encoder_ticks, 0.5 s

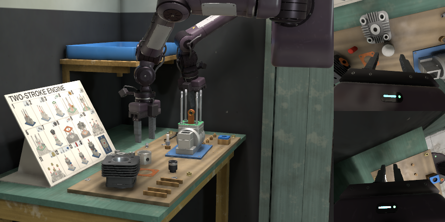R joints 100 40 -134 76 -69 6 -126, 516 -399 135, -9 -28 -95, -95 31 0, 22. L joints 94 14 -126 75 -56 12 -43, 537 99 99, -1 0 -100, -29 -96 0, 60. Torso joints 808. Base. Camera -92 1596 475, 34 -92 -17, -94 -35 0
3190,2503,524,2915,1259,2116,609,22,3113,2203,609,2897,1409,2187,1556,60,808,0,0,2048

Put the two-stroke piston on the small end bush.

3188,2502,524,2913,1260,2116,608,22,3080,2196,601,2868,1432,2178,1534,60,809,0,0,2048
